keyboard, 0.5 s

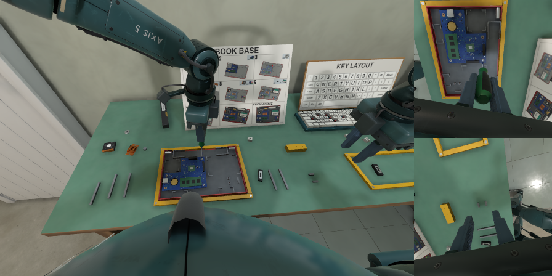R 366 324 249, 0 100 0, 9 0 -100, 34. L -16 343 325, 0 100 0, 16 0 99, 22. Base. Head -5 48. Camera 1299, 0 74 67, 100 0 0

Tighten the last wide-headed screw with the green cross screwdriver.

L> a1 f3 s2 e50 x22
